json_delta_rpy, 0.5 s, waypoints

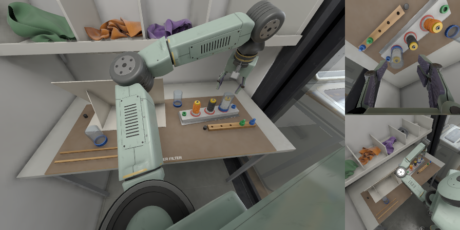R 528 -439 1018, 21 -19 -96, 83 56 7, 68. Base. Head -24 47. Camera 228 -33 1307, 62 -28 -73, -41 -91 0

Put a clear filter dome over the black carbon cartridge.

{"arm": {"position": {"x": 103.7, "y": 134.7, "z": -61.7}, "rotation": {"roll": -21.4, "pitch": -10.9, "yaw": 23.7}}, "base": {"forward": -0.2, "left": -0.1, "turn_left": 0.0}}
